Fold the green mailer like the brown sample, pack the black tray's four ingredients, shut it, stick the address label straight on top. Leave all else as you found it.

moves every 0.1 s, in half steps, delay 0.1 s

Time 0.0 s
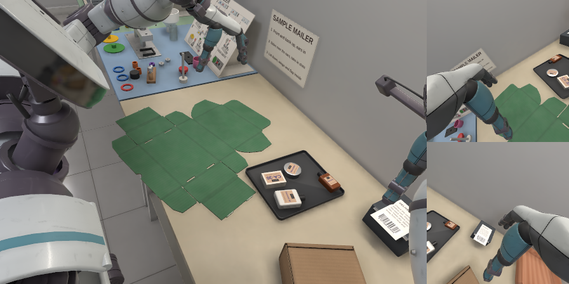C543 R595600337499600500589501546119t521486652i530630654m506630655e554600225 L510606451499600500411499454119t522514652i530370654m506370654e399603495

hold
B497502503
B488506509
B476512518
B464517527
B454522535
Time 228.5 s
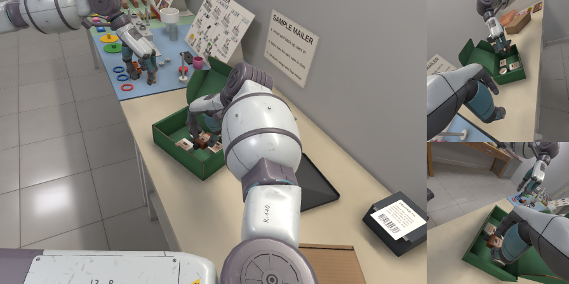C543 R498648414502600500427501568037t522532653i530584655m506596654e519599287 L444636473500600500409500540023t521472653i522412655m509446592e312602483

R502572499e499532496
R500564497e499528496
R500548500e499520498
R500534500
R500520500
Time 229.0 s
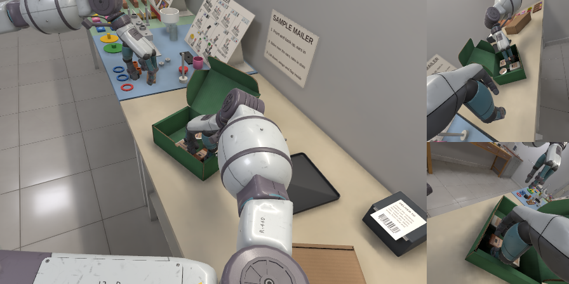C543 R497665414501600501427500568037t522532653i530584655m506596653e519606287 L444635473500600500409500540023t521472653i522412655m509446592e312602483

hold
hold
hold
Lt500505501i500494501m499500505
Lt500517502i502481502m499498523
Lt500529501i505468500m497473550
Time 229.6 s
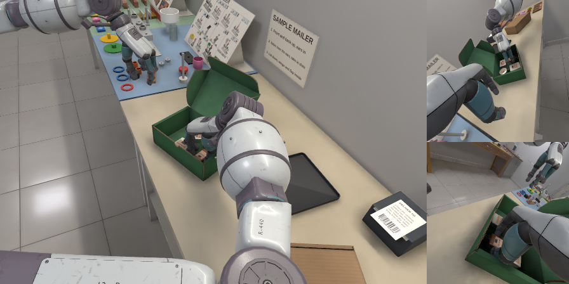C543 R497666414501600501427500568036t522532653i530583655m506595653e519607287 L444635473500600500409500540028t521475654i522408656m508446596e312602483

Lt501531499i506468498m496434554
Lt501524498i506481498m499436535
Lt500514497i504490498m500458510
Lt500506498m501479500
Li500498499
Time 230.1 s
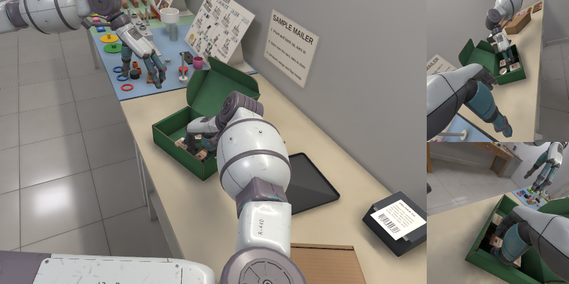C543 R497666414501600501427500568036t522532653i530583655m506595653e519607287 L444635473500600500409500540115t522512652i530372654m506380655e312602483

hold
hold
hold
R502506499t502507499i499494499 L518488505500484503500
R502502499t501502500i500498500m500501500 L535476507500470503500
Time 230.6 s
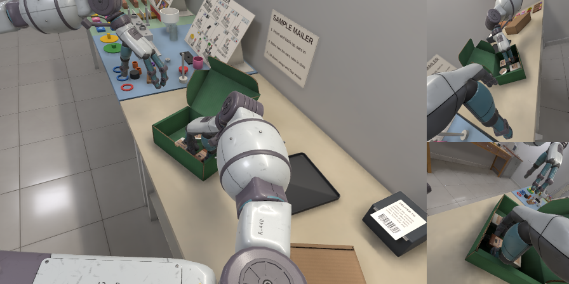C543 R497666414501600501427500568036t522532653i530583655m506595653e519607287 L444635473500600500409500540119t522513652i529375655m506370655e312602483

Rt500499500i500501500 L541472504500466503500
R502500499 L539470505498464504500
R500490497t500499500i500501500m500501500 L538470507498464504500
R502476499t500499500i500501500m500502500 L538470507500464503500e535470501
R500450500t500497500i500503500m500504500 L537472505500464503500e533468501
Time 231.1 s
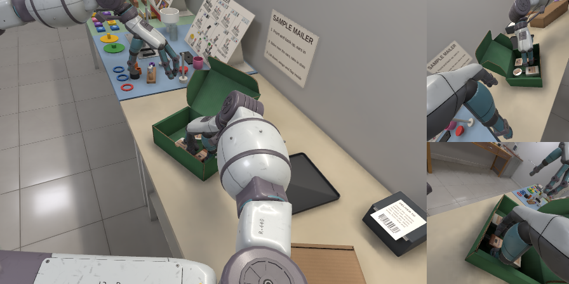C543 R497666414501600501427500568039t522530653i530585655m506596653e519607287 L454628475496600497401496510119t522513652i529375655m506370655e320597484

R502430499t500491500i500508500m500506501 L537470505501464504500
R506418495i500509500e502464496 L537472505501464504500
R509414489503500500500e501460486 L539470505500464503500
R485448471513506502500t500497500m500500501e499486450 L538470507500466503500
R456488456524512506500m500499500e494514405 L538470504501466504500
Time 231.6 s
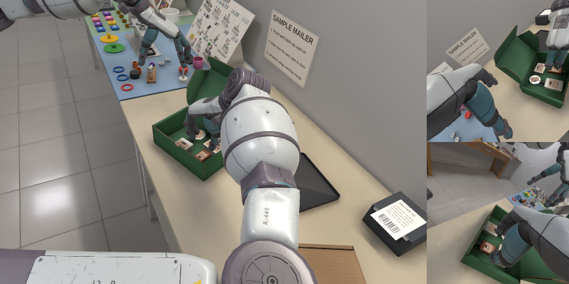C543 R498647413501600502427500568056t522522653i530595655m506602654e519599286 L464620476493600495403492475119t522513652i529375655m506370655e331589483

R443506447528516507500m500498500e487524389 L538470504501464504500
R440506446529516509500m500497500e482524385 L538468504501464504500
R437508449532514509500m500497500e476524388 L537474505501466504500
R439510452531514508500m500497500e471520395 L539474505500466503500
R454526463524512506500m500497500e474522419 L543474500500468503500
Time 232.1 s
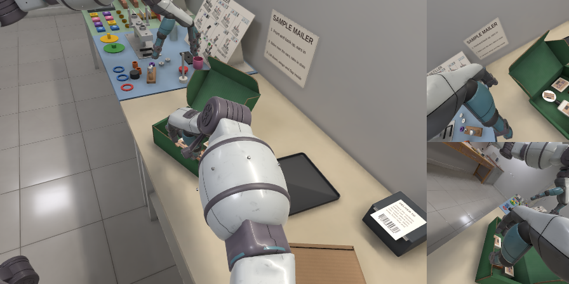C543 R484646401498596526437478575056t522521653i530595655m506599654e515603258 L474612478491599492417488445119t522513652i529375655m506370655e345581481

R472542477517508507500e481524448 L545476490501472504500
R490560495510502505500e491524481 L557486474501480504500
R505568509 L570496455501488502500
R512556514 L579498441
R511532509 L580500433e582488466
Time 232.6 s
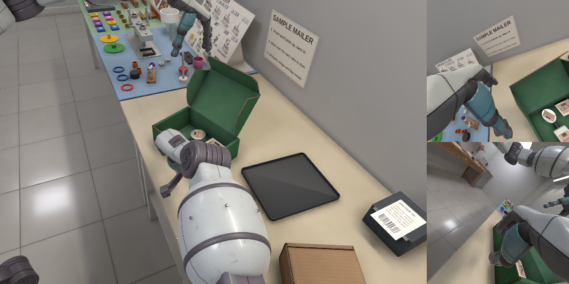C543 R478658397496592539443466575055t522521653i530595655m506596654e512609247 L489607473491599489432486428119t522513652i529375655m506370655e364575476

R505512503 L575512431e580490464
R500502500 L571524435e572502466
L565544443e560516471
L555562454e551524476
L533568471e530532489
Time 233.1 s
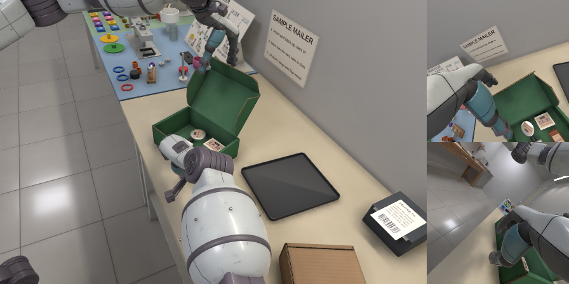C543 R479662398496592539443466575054t522521653i530595655m506596654e512611248 L509612455491599490433486427119t522513652i529375655m506370655e384574466

L512562484e508528501
L499536496499500498500e497520505
Le495508504
hold
hold
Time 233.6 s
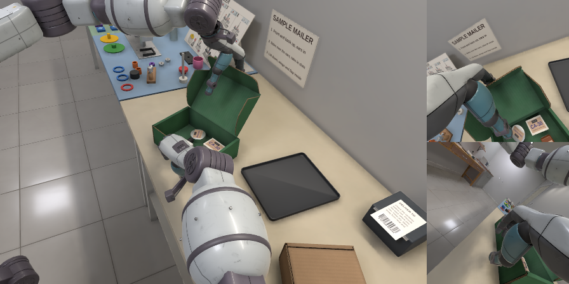C543 R479662399496592539443466575054t522521653i530595655m506596654e512611248 L513624451491599489432486428119t522513652i529375655m506370655e388580465

hold
hold
hold
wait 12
R498500501 L480484477t500493502i500498500m500501500
L458470452t500489502i500502500m500505500
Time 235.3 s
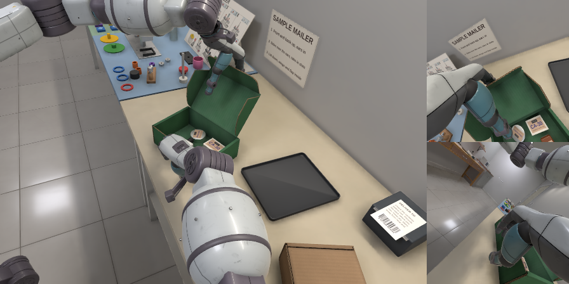C543 R479662399496592539443466575054t522521653i530595655m506596654e512611248 L513624451491599489432486428119t522513652i529375655m506370655e388580465

R497498500 L443464438i500506500m500508500e471476512
L438468432i500501500m500510500e472476511
L438480432t499497500i500497500m500511500e472480511
L439494434t499497500m500505500
L444502440498500504500t500497500m500499500
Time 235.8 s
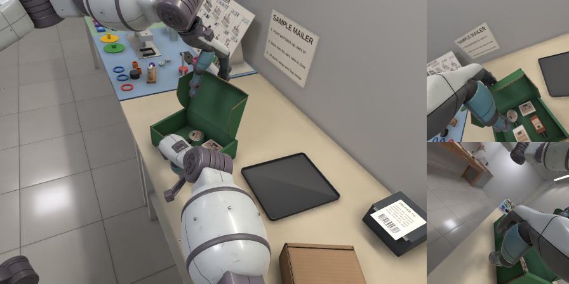C543 R479662399496592539443466575054t522521653i530595655m506596654e512611249 L499617435492599490432487427104t522502654i529375655m506380655e380575469

L448510444497500505500t500499500i500501500m500501500
L454520450494500505500t500489501i500508502m500505500e491504505
L459528456494500505500t501476501i500516503m500511500e491504505
L468532464494500505500t501468500i500520504m500512500
L475534471t501482500i500512502m500507500
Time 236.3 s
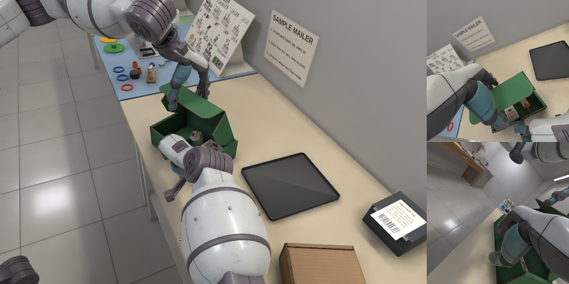C543 R479662399496592539443466575054t522521653i530595655m506596654e512612248 L484621419489599487433483428077t522484655i529386657m506387654e376576471

Rm499500500 L480528477497500505500t499520498i501493496m500496500
L487524485497500505500t499527499i501492496
L493514492i501489494
Li500497496
Li500501499
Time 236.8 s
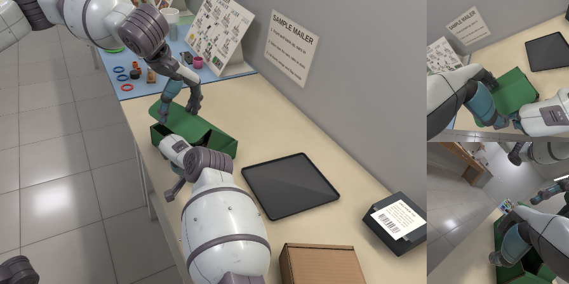C543 R479662399496592539443466575055t522520653i530595655m505596654e512612249 L480627415487598485434480428093t521497654i530382654m506386654e376579472

Li500504501
R502498496t500501500i500498500m500498500 Li500503502
R506496468t500504500i500494500m500495500
R516492436498502501500e476482436
R542488426496500501500t500504500i500495500m500495500e473476433
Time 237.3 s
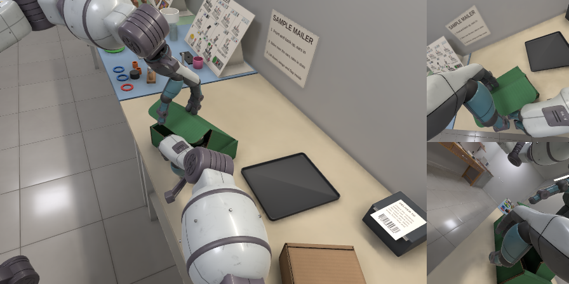C543 R479661396496592539443466575051t522522653i530593655m505594654e511611246 L480627415486598485434480428093t521499653i530386654m506386654e376579472

R567484434494498502500t500503500
R580488440491498502500t500503500
R586488446491498502500t500501500i500498500
R586488459493498504500t500505499i500496499m500498499
R584490474491498505500t499501500i500501500m500499500
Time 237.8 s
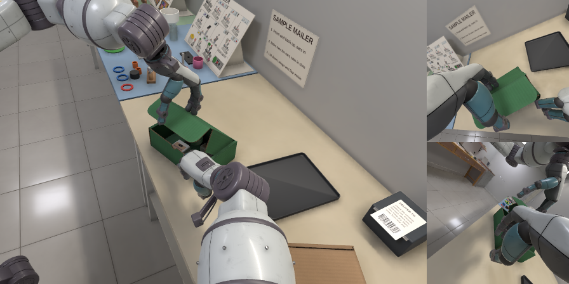C543 R496658378495594535443469576041t522526653i530588655m505589654e504607231 L480627415486598485434480428092t521499653i530386655m506385654e376579472

R583492507488496508500i500502500e523502544
R580496539488494511500e536506575 Li499500500
R578498565488494513500e543510601
R577500579488496513500
R575500583488496513500
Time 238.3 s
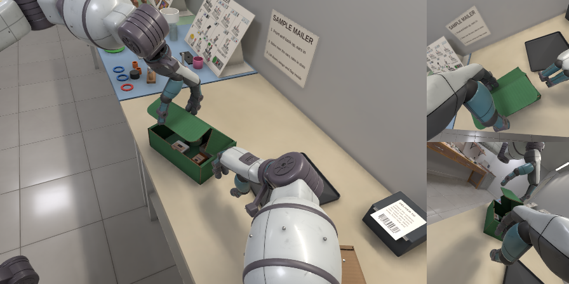C543 R518656381485595526442470576040t521527653i530588655m505588654e511608244 L480627415486598485434480428093t521499653i529386655m506385654e376579472

R574500581488494513500e531510632
R574500581488494513500e525504641
R570500583488496511500e516502643
R550502584489496509500e508500639 Li501500500m500501500
R527504583491496508500e499498626
